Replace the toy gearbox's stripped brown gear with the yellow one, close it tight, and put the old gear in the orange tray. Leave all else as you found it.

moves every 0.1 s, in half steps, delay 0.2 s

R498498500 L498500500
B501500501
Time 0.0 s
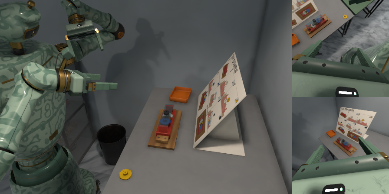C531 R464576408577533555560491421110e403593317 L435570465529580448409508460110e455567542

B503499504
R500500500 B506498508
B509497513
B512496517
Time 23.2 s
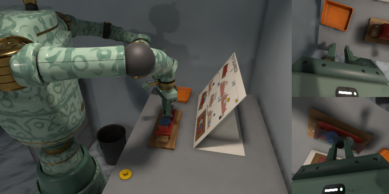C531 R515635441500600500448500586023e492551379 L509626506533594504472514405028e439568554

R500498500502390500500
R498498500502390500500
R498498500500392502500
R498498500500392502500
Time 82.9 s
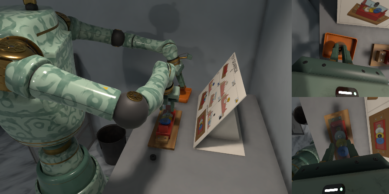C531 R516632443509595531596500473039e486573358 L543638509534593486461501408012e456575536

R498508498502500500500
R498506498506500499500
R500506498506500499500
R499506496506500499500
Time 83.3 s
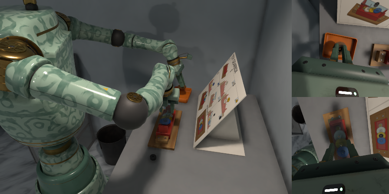C531 R516634442509594532596500473039e485575357 L543638509534593486461501408012e456575536

R498506498
R498506498
R500504498498500500500
R500504500494500501500
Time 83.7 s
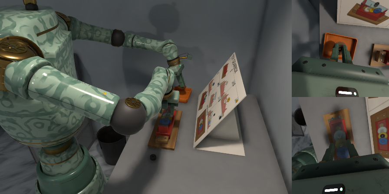C531 R516635442510593535596500473039e484576356 L543638509534593486461501408012e456575536

R500506500492500502500
R500504502
R500502502498500500500
R500502500
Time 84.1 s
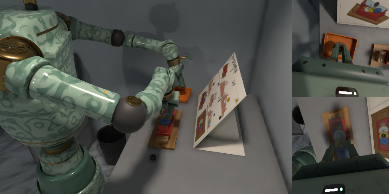C531 R516636442509595531596500473039e485576358 L543638509534593486461501408012e456575536

hold
hold
R500502500500500500519
R500500500
hold
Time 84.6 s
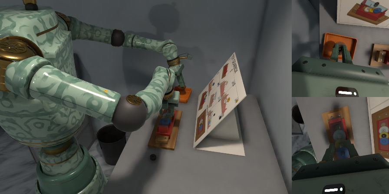C531 R516636442509595531596500474039e485576359 L543638509534593486461501408012e456575536

R498496500
R498494500
R498490500
R500484500
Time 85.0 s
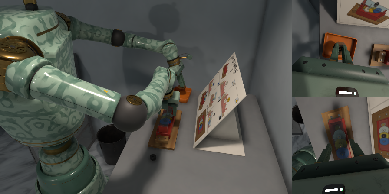C531 R516636443509595531596500474058e485575359 L543638509534593486461501408012e456575536

R499478496498502500494
R495476485494514503500
R488478470491528506493
R479484443487534509500
